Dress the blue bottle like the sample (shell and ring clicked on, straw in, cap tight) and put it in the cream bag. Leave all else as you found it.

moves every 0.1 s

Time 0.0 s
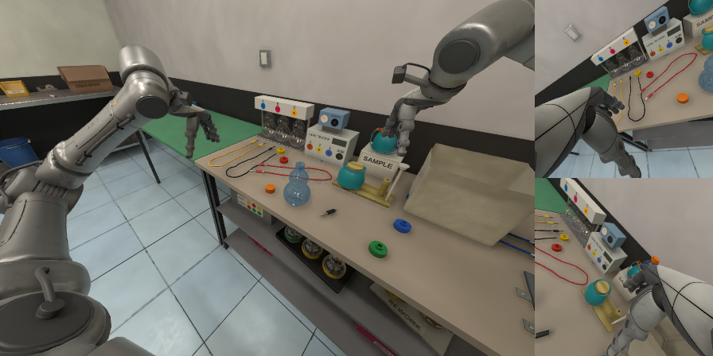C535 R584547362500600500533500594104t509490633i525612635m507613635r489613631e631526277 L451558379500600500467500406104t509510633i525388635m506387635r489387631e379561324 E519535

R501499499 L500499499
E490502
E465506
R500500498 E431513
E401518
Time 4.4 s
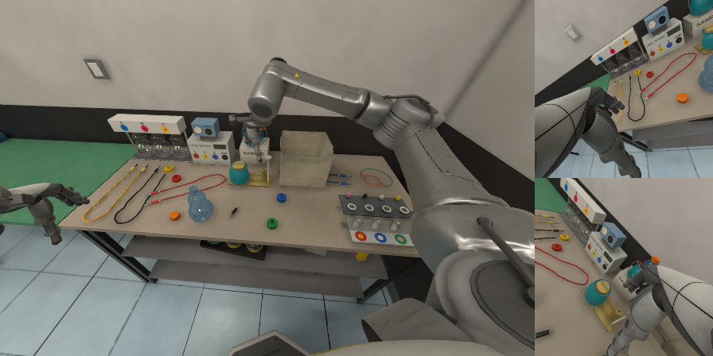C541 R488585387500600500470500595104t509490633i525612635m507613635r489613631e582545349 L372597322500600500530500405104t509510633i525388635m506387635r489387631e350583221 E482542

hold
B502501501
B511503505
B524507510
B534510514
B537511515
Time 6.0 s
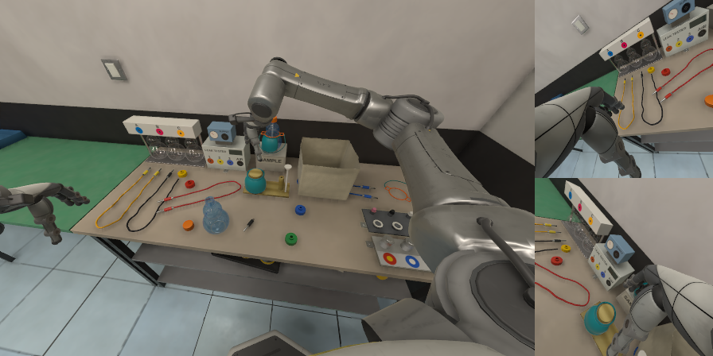C542 R488585387500600500470500595104t509490633i525612635m507613635r489613631e582545348 L372597322500600500530500405104t509510633i525388635m506387635r489387631e350583221 E482542

hold
hold
hold
Ri499500500m500496500
Ri497500500m499475496r499483501
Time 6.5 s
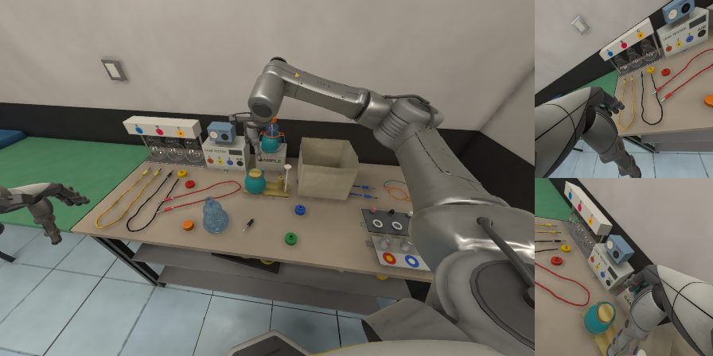C541 R488585387500600500470500595104t509490633i525612635m507612635r489613631e582545348 L372597322500600500530500405104t509510633i525388635m506387635r489387631e350583221 E482542

Ri494500500m499446477r499454491
Ri493500499m500443458r500434460
Rm501465454r501450443
Rm501487471r502479452
hold
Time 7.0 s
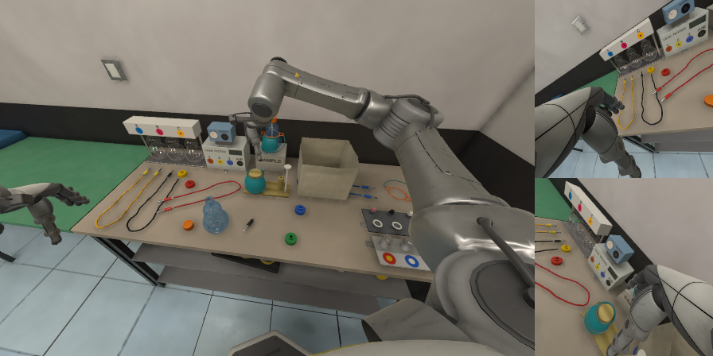C541 R488585387500600500470500595074t509490633i517612634m506549586r489543578e582545349 L372597322500600500530500405104t509510633i525388635m506387635r489387631e350583221 E482542

Rm500498494r501500493
Rr500500498
hold
hold
hold
R510499499500502500500t500504501i499492502 L509499504500501500500t500498501i500502501m500502500r500502500
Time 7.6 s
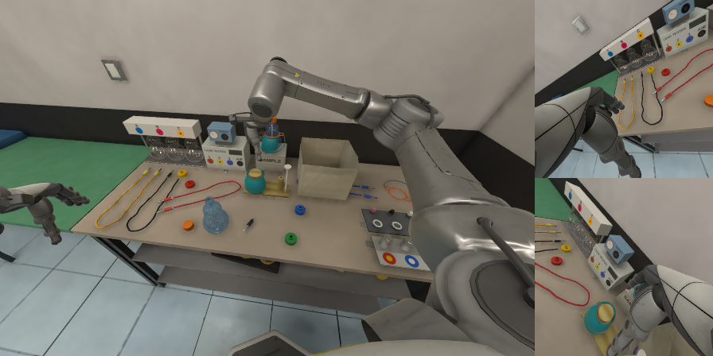C541 R488585387500600500470500595073t509490633i517612634m506547581r489544571e582545349 L372597322500600500530500405104t509510633i525388635m506387635r489387631e350583221 E482542

R521500499500504500500t501507501i499489502 L518499511500502500500t501495501i500505501m500505500r500505500
R534501499500506500500t502510500i500487501 L530498519500503500500t501495500i500504500r500505500
R543501499500508500500t502511500i500489500 L538498524500503500500t501495500i500501499m500505500r500505500
R551501498500509500500t502510500i500490497 L544497528500504500500
R554501498500510500500t502509497i500490493 L547498530501505500500t500499500i500496498r500502500
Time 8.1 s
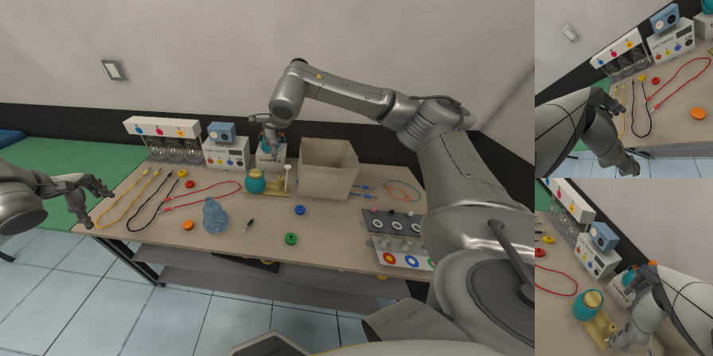C541 R506586387500600500481500598051t511504634i516594635m506547581r489544571e596543343 L387596332501600499525499403092t510503634i524396637m506394635r489393631e353585238 E482542

R555501498500511500500t502510494i500490490 L548498531501505500500t500498500i500492498
R555501498500511500500t502510491i500491491 L548499531500505500500t500492501i500496499m500502500
R555501498499511500500t503510491i501491495 L547499531500505500500t500501500i501495498m500501500
R555501498499511500500t502510494i500496498 L547498531501505500500t500502500i500501499
R555501498500510499500i500497499 L547498531501505500500i500502499
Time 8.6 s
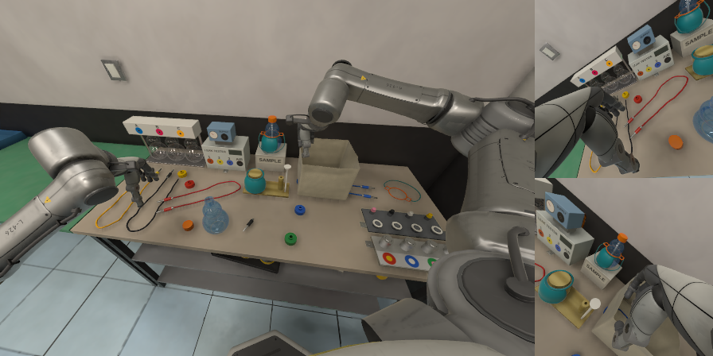C541 R534587386499600500501500600027t515520623i517579624m506547581r489544571e616539328 L412596349500600499516499401091t510501634i525392636m506395635r489394631e364588265 E482542

R554501498500510499500t499499503i500496499m500500499 L547499531501505500500i500503500
R554500498500511500500t499507502i502487496m500500497r500500498 L547499531501505500500t500501500
R554500498500511500500t499496499i500499500m500501500r500499500 L546499531501505499500
R554501498500511499500t500500497i499503501m500500501r500500501 L546498530501505499500
R554501498500511499500t500498498r500500501 L546498530501505500500
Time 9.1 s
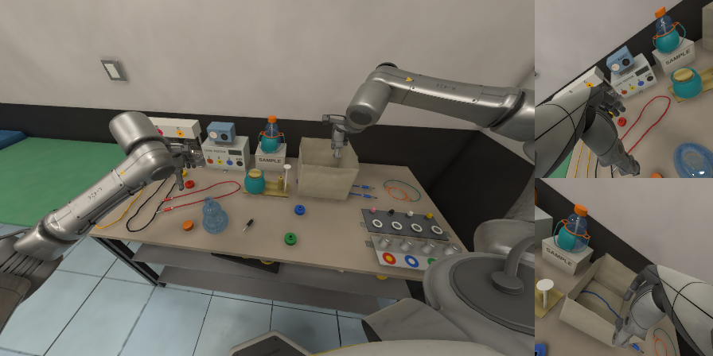C541 R563588385500600500520500598024t515521623i517575623m507547580r489543571e630533311 L436596366500600499507499400092t510503634i525395636m506395635r489394631e381587286 E482542

R554501498500510500500t500503499i500501500 L546499530501505500500
R554501497500510500500i500501500 L545499531501504499500
R554501497500511500500 L545499531501504499500
R554500498500511500500 L545499531501505500500
R553500498500511499500 L546499531501505500500
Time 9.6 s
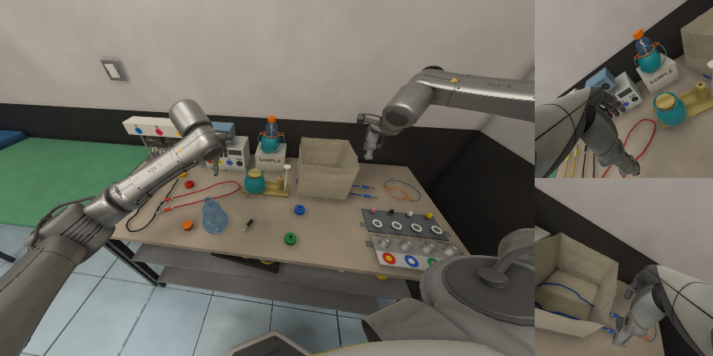C541 R592589385499600500539500592022t515524622i517577623m507547580r489543571e637524294 L461596382499600499499499400092t510503634i525395636m506395635r489394631e401582303 E482542

R554500498500511499500 L545498531501505499500
R554501497500511500500 L544499530501505499500e541484520
R553500497500510500500 L542501529502504499500e540484517
R553500497500510499500 L535509524502503499500
R553500498500511499500 L525518517501503499500
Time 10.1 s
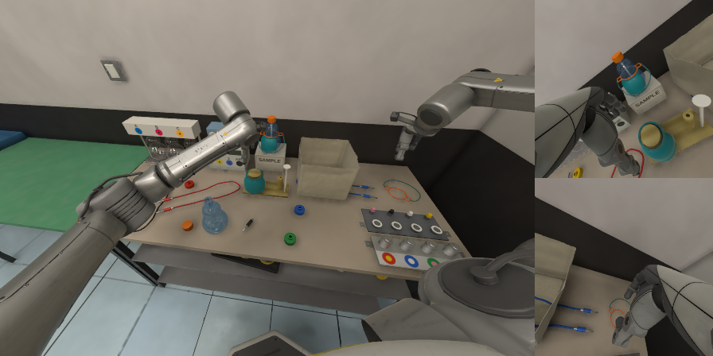C541 R620590384499600500556501583022t515524622i517578623m507547580r489543571e639518284 L484597398499600499491499400092t510503634i525395636m506395635r489394631e422574312 E482542

R554501498500511500500 L514529510
R553500498501511500500 L506536505
R552502497501511499500 L500537501
R548504497500510499500 L499530499
R538513497500507499500 L499519499
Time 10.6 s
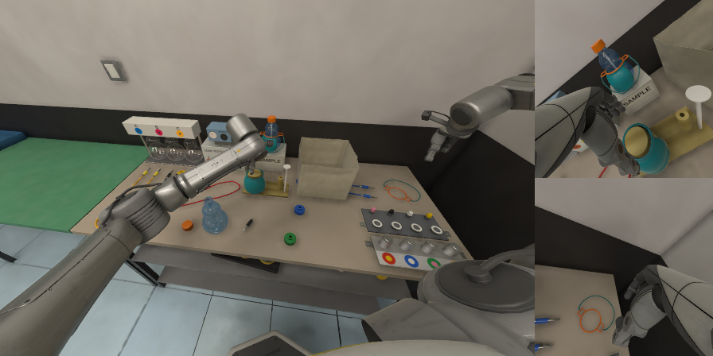C541 R648592383499600500571501571022t515524622i517578623m507547580r489543571e639516281 L488614401500600499489499401092t510503634i525395636m506395635r489394631e427582311 E482542

R528521498501505499500 L499509499
R516530499501503499500
R507536499500502500500
R501542498500501500500
R500543499
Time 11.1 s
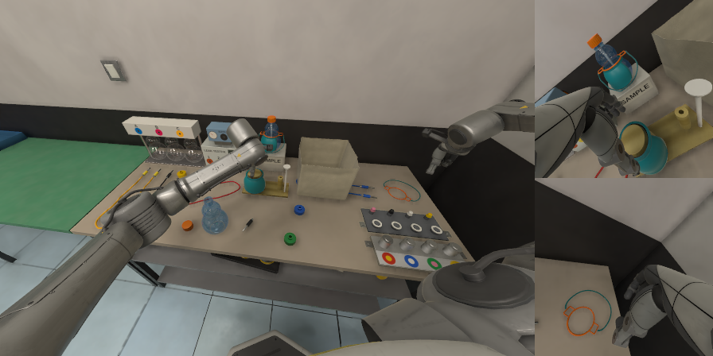C542 R656609383499600500575501567022t515524622i517578623m507547580r489543571e639522286 L488616401500600500489500401092t510503634i525395636m506395635r489394631e427583310 E482542

R499544499
R499544498
R498543498
R499542498
R499536499e497521516
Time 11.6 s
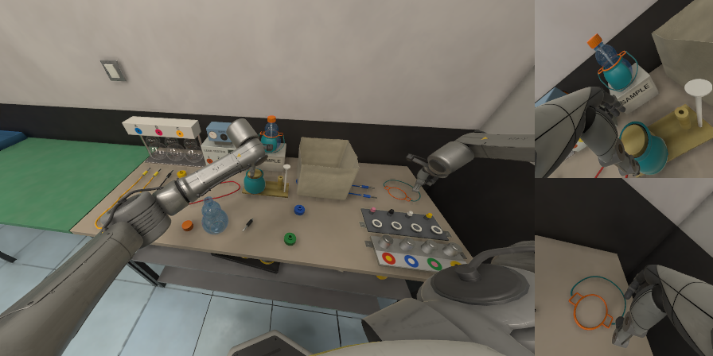C542 R656633383499600500575501567022t515524622i517578623m507547580r489543571e640533293 L488616401500600500489500401092t510503634i525395636m506395635r489394631e427583310 E482542

R499529499e497518513
R499516500
R499507498 L499499498
R499500498
hold
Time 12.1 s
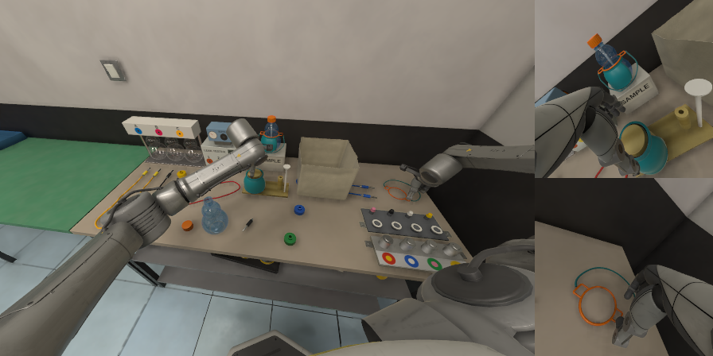C542 R656642383499600500575500567022t515524622i517578623m507547580r489543571e639538296 L488616401500600500489500401092t510503634i525395636m506395635r489394631e427583310 E482542

hold
hold
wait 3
R499497498 L499498498
L499498497
hold
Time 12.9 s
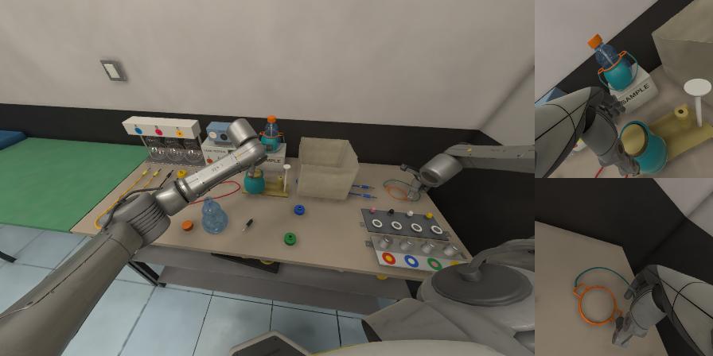C542 R656641383500600500575500567022t515524622i517578623m507547580r489543571e639538296 L488616401500600500489500401092t510503634i525395636m506395635r489394631e427583310 E482542

hold
hold
R499503495500501500500
R500507493500503500500
R500510493
R500510495
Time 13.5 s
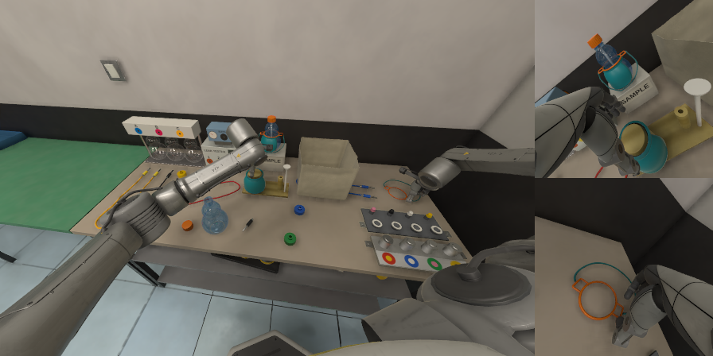C542 R656645381499600500576500565022t515524622i517578623m507547580r489543571e639539296 L488616401500600500489500401092t510503634i525395636m506395635r489394631e426584310 E482542

R499510497500501499500
R499509498
R499505499
hold
hold
hold
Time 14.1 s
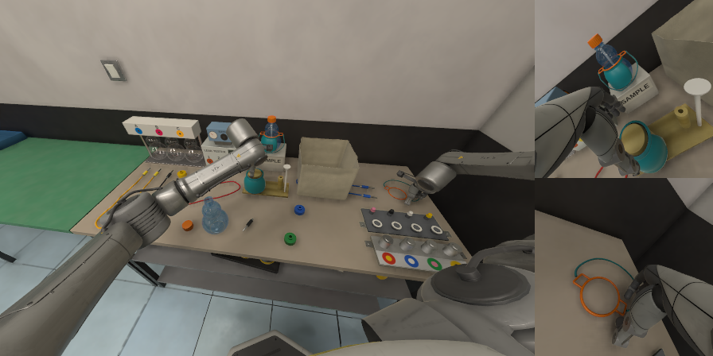C541 R657648381500600500577500564022t515524622i517577623m507547580r489543571e639541297 L488616401500600500489500401092t510503634i525395636m506395635r489394631e427584310 E482542

Rt500503500i500498501
Rt501504500i500496501
hold
Rt501504500i501496500
Rt501504500i501495500
Rt501504500
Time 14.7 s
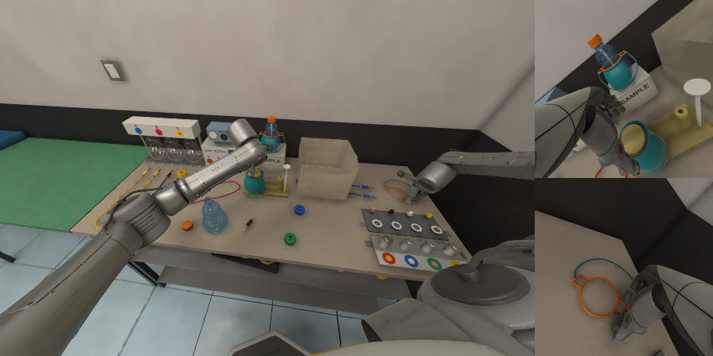C541 R657648381501600500577499564014t516529622i518573623m507547580r489543571e639541297 L488616401500600500489500401092t510503634i525395636m506395635r489394631e427584310 E482542

Rt501504500i500496500
Rt501504501i500496501
Rt501504501i500496501
Rt500499500i500496501
Rt500503499i500497499
